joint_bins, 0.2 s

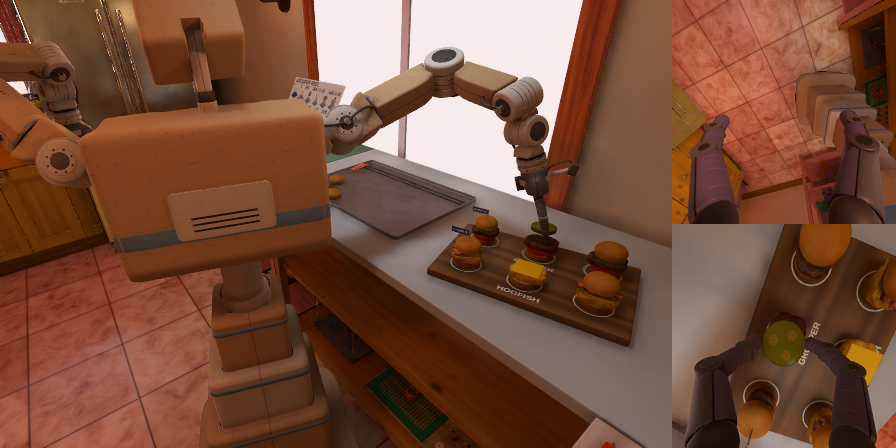R joints 148 65 49 96 62 5 -50, -170 -714 106, -19 -27 -94, -83 56 0, 47, tips 0 -32 145, 0 31 146. L joints -23 136 38 115 -73 39 -125, 330 369 210, 0 0 -100, 0 -100 0, 126, tips 0 75 146, 0 -74 147. Torso joints 481. Base. Camera -811 -58 572, 85 -20 -49, -26 -97 -5

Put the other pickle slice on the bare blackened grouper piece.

128 132 131 126 124 126 130 65 128 128 128 128 128 128 128 128 128 128 128 128 128 255 128 128 128 128 128 128 128 128 128 128
